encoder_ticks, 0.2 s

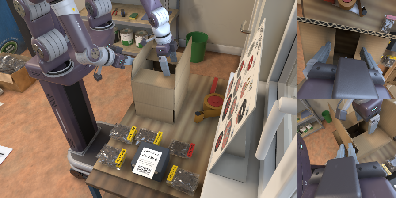R joints 14 -5 36 129 -99 -55 24, 335 -73 317, 27 77 -58, 94 -34 -1, 13. L joints -23 29 10 102 -10 28 32, 477 28 248, 22 0 -98, 0 -100 0, 94. Torso joints 751. Base. Camera 743 -815 896, -30 66 -69, 93 36 -6
2213,1993,2458,3521,927,1417,2321,13,1782,2376,2164,3206,1932,2366,2410,94,751,0,0,2048

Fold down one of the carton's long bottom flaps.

2199,2046,2460,3464,941,1421,2323,14,1783,2380,2165,3204,1934,2367,2408,94,750,0,0,2048
